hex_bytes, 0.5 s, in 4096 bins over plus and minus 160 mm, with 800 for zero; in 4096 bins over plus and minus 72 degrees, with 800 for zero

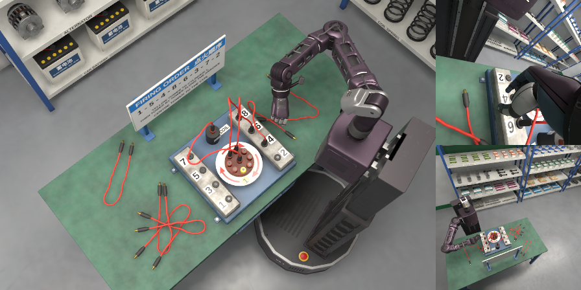R 258 1593 752, 2 100 -1, 3 -1 -100, 14, tips 12 20 104, 12 59 105, 6 36 62, -8 34 55, -18 33 50. Base. Camera 1744, 1 93 38, 100 -1 0

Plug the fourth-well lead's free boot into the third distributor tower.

878749A18763A39A81D32800800800800800800800800800800800800800800800800800800
